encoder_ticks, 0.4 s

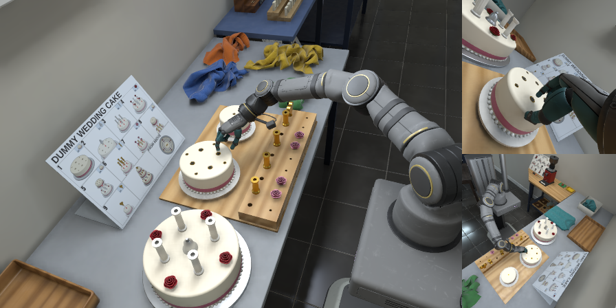R joints 51 81 49 52 12 51 -97, 625 -138 117, 23 25 -94, 63 69 34, 23, tips 13 15 105, 13 64 105, 5 36 62. Torso joints 589. Base. Camera 183 552 902, 37 -60 -71, -90 -42 -11
2632,2969,2601,2643,2186,2626,945,23,13,15,105,13,64,105,5,36,62,589,0,0,2048

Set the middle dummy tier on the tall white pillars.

2619,3013,2597,2608,2183,2624,921,23,13,15,105,13,64,105,5,37,62,589,0,0,2048
